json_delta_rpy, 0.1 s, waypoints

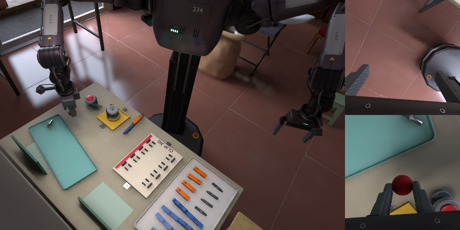R 416 -401 99, 0 0 -100, -82 -57 0, 33. L 345 503 201, 0 0 -100, 0 -100 0, 110. Base. Camera 973 91 908, -64 -7 -77, -23 97 10

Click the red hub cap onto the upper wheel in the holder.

{"right": {"position": {"x": -30.1, "y": 48.6, "z": -0.5}, "rotation": {"roll": 0.0, "pitch": 0.1, "yaw": 6.5}, "grip": 0.21}, "left": {"position": {"x": 0.5, "y": 0.5, "z": -0.4}, "rotation": {"roll": 0.0, "pitch": -0.1, "yaw": 0.0}}, "base": {"forward": 0.0, "left": -0.1, "turn_left": 0.0}}
